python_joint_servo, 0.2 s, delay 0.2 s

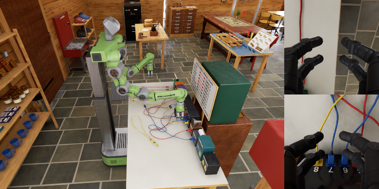R joints 13 15 45 44 133 130 27, 587 -308 883, 1 0 -100, -7 100 0, 25, tips 18 -21 147, 18 21 146, -18 29 148, -18 -21 147. L joints 34 -18 63 70 65 -154 -59, 399 412 903, -1 0 -100, 0 100 0, 30, tips 18 23 147, 18 -23 147, -18 -23 147, -18 23 147. Torso joints 726. Base. Camera 238 -1412 1918, 3 82 -57, 100 -5 -3
right.servo_j([0.218, 0.268, 0.779, 0.771, 2.328, 2.266, 0.467])
right.gripper.move(0.025)
right.move_thumb(0.018, -0.021, 0.147)
right.move_index(0.018, 0.021, 0.146)
right.move_middle(-0.018, 0.029, 0.148)
right.move_ring(-0.018, -0.021, 0.147)
left.servo_j([0.594, -0.321, 1.103, 1.226, 1.140, -2.692, -1.022])
left.gripper.move(0.030)
left.move_thumb(0.018, 0.023, 0.147)
left.move_index(0.018, -0.023, 0.147)
left.move_middle(-0.018, -0.023, 0.147)
left.move_ring(-0.018, 0.023, 0.147)
torso.move(0.726)
base.move(0.000, 0.000, 0.000)

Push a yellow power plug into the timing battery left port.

right.servo_j([0.063, -0.224, 1.139, 0.977, 2.202, 2.435, 0.027])
right.move_index(0.018, 0.020, 0.146)
right.move_middle(-0.018, 0.021, 0.146)
right.move_ring(-0.018, -0.021, 0.146)
left.servo_j([0.592, -0.317, 1.100, 1.224, 1.138, -2.690, -1.022])
